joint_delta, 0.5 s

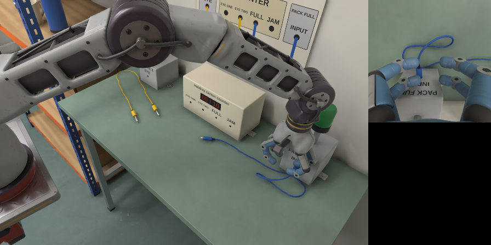R joints 32 61 60 0 59 -132, 893 -390 72, 0 0 -100, -17 99 0, 32, tips 18 -24 131, 18 24 130, -18 24 131, -18 -24 131. Torso joints 430. Camera 376 -625 693, 44 59 -68, 79 -61 -1

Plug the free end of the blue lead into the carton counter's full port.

R431386743502372427499t500500500i500500500m500499500r500501500
